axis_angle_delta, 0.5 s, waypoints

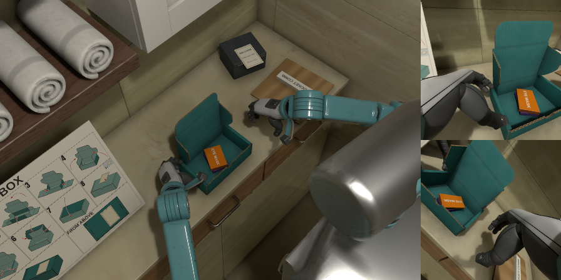R 452 -217 960, 5 -8 -100, 100 8 5, 61, tips 15 9 124, 21 85 125, 4 85 125. L 513 30 929, 0 -63 -78, -100 -4 3, 70, tips 17 -4 124, 23 -88 125, 4 -90 125. Base. Camera 30 366 2010, 40 -35 -84, -71 -71 -4

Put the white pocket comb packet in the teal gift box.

right position: 1.4 -5.7 -0.4; rotation: 0.06 0.00 -1.00 22.1; gripper: 6.1; thumb: 0.0 0.0 0.0; index: 0.0 0.0 0.0; middle: 0.0 0.0 0.0
left position: -0.3 -0.2 -1.5; rotation: 0.65 0.76 0.11 1.5; gripper: 7.0; thumb: -0.2 -0.1 0.0; index: -0.3 -0.2 0.0; middle: 0.0 0.0 0.0
